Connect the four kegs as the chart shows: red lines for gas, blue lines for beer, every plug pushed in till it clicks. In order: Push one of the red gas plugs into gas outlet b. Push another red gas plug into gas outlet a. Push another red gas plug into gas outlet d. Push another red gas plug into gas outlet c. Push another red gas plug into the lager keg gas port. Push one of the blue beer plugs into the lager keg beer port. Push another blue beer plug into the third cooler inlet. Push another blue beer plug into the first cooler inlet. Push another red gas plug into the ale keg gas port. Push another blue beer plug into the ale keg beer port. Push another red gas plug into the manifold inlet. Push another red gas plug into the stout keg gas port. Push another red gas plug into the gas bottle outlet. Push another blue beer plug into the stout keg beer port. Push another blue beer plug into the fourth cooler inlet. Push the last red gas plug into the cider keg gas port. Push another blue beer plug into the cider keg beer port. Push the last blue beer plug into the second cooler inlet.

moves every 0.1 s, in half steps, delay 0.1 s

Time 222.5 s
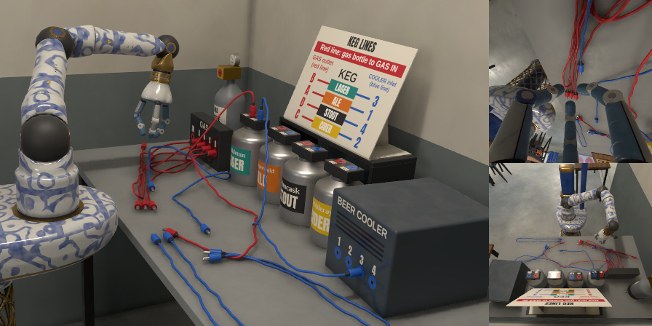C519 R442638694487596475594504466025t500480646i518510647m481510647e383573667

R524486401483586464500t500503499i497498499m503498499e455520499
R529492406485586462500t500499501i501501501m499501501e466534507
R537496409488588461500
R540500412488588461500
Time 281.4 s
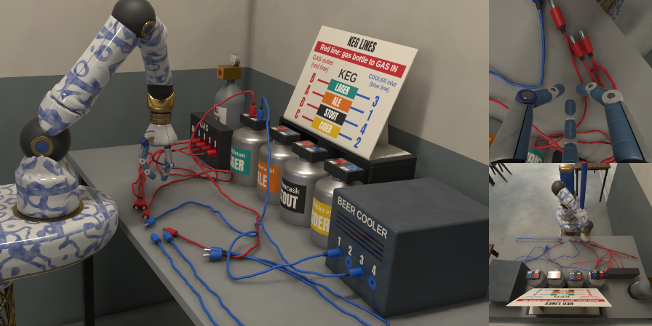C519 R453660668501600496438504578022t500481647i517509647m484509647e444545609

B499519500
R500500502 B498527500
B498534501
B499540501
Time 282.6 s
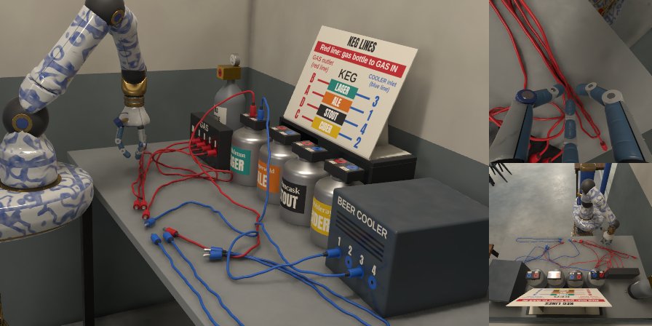C519 R427660712501600495437504578022t500481647i517509647m484509647e420545650

B498540500
B499534501
B499527501
B499519500
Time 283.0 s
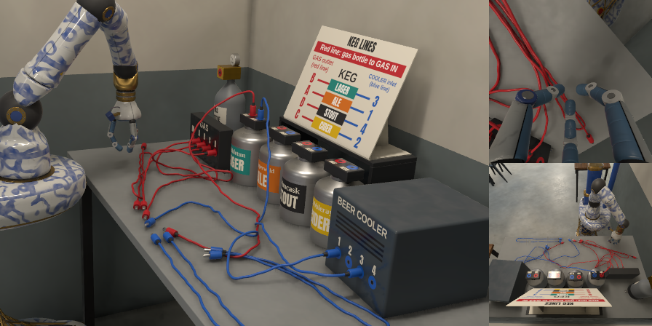C519 R418660726501600495437504578022t500481647i517509647m484509647e411545665

B499510500
hold
hold
hold
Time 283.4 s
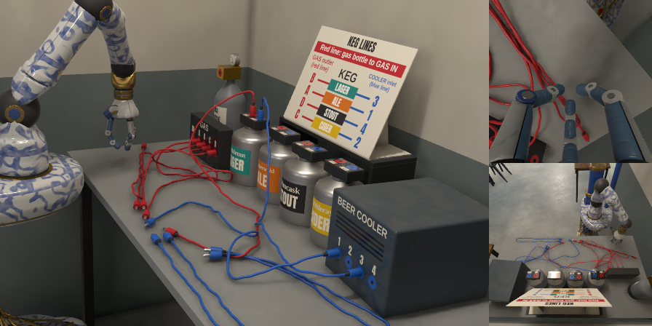C519 R416660729501600495437504578022t500481647i517509647m484509647e408545669

hold
R505498487
R513496468498500500500
R522490439494502499500
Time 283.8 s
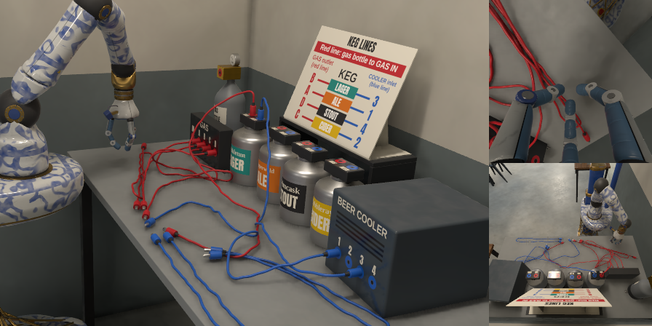C519 R417660727501600495437504578022t500481647i517509647m484509647e408545668

R533488415490504500500
R539486398486504499500
R545484391484504499500
R544482384482506498500
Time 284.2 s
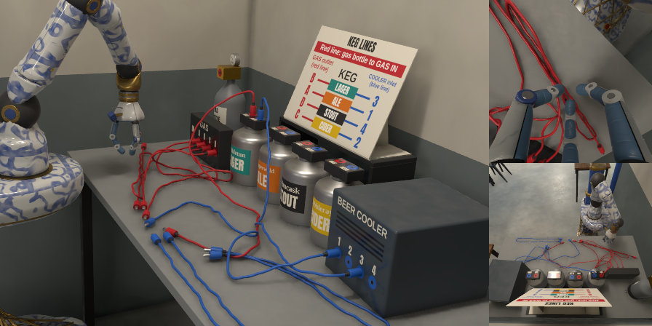C519 R424657708502599488439510579022t500481647i517509647m484509647e404541660

R546484385480506500500e477486465
R546484385478506500500e482492470
R546484385478506498500e481492474
R544482384480506496500e482492478
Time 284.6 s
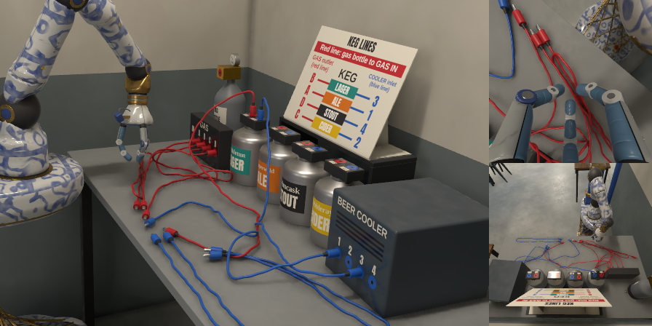C519 R433654687501597477442519579022t500481647i517509647m484509647e398538652

R546482385480506498500
R548484383482504498500
R545490389484504497500
R535510409488502498500
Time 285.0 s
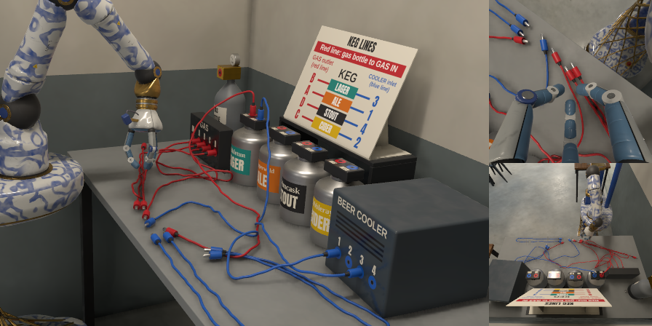C519 R442651662501594465445530578022t500481647i517509647m484509647e395536647

R526530434490502498500
R515534464
R506528489
R500516500
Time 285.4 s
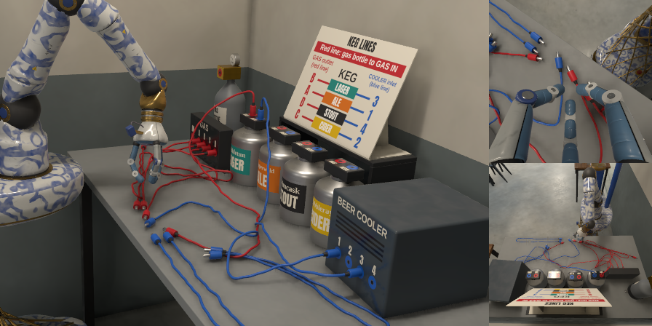C519 R447655647501592460447534578022t500481647i517509647m484509647e399539643

hold
R500502500
hold
R502502500
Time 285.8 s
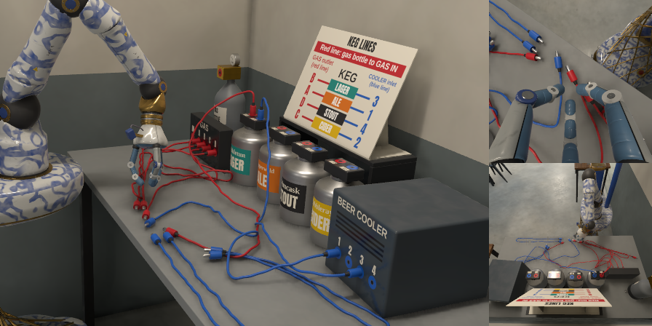C519 R447657647501591459447535577022t500481647i517509647m484509647e401540643

R500514498
R502532498
R504556499
R504570499e555540489
